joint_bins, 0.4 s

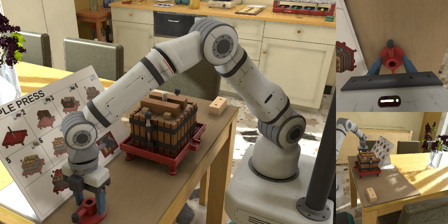R joints -51 37 85 0 58 -39, 443 472 42, 0 0 -100, -100 1 0, 59. Torso joints 335. Camera -9 914 625, 40 -79 -46, -89 -46 0

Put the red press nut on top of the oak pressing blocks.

128 128 129 128 127 128 54 128
